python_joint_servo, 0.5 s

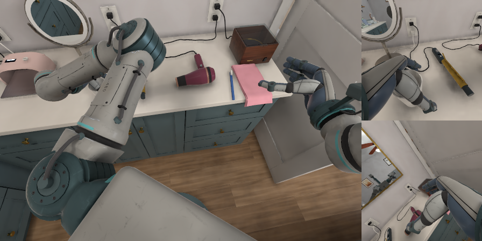R joints 142 68 47 142 16 38 -23, 489 -32 320, 31 91 -28, 95 -33 0, 93, tips 15 -10 122, 21 103 119, 4 105 123, -13 105 119, -28 101 98. L joints 103 6 -69 118 -82 107 70, 382 529 78, 39 -40 -83, -72 -70 -1, 93, tips 15 10 122, 21 -103 119, 4 -105 123, -13 -106 119, -28 -101 98. Torso joints 765. Camera 109 32 605, 44 24 -86, 48 -88 0
right.servo_j([2.476, 1.191, 0.823, 2.480, 0.287, 0.655, -0.404])
right.gripper.move(0.093)
right.move_thumb(0.015, -0.010, 0.122)
right.move_index(0.021, 0.103, 0.119)
right.move_middle(0.004, 0.105, 0.123)
right.move_ring(-0.013, 0.105, 0.119)
right.move_little(-0.028, 0.101, 0.098)
left.servo_j([1.805, 0.096, -1.199, 2.053, -1.430, 1.871, 1.222])
left.gripper.move(0.093)
left.move_thumb(0.015, 0.010, 0.122)
left.move_index(0.021, -0.103, 0.119)
left.move_middle(0.004, -0.105, 0.123)
left.move_ring(-0.013, -0.106, 0.119)
left.move_little(-0.028, -0.101, 0.098)
torso.move(0.765)

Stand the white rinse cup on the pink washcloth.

left.servo_j([1.802, 0.174, -1.217, 2.006, -1.473, 1.899, 1.192])
